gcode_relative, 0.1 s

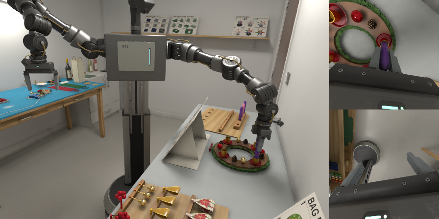R 344 -452 375, 0 0 -100, 0 -100 0, 110. L 581 580 121, 1 0 -100, 96 -29 1, 20. Base. Camera 1397 -43 645, -92 16 -35, 16 99 3

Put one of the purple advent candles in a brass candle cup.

T2 G91 G1 X0.0 Y0.0 Z0.0 A0.0 B0.0 C0.0 S33.7
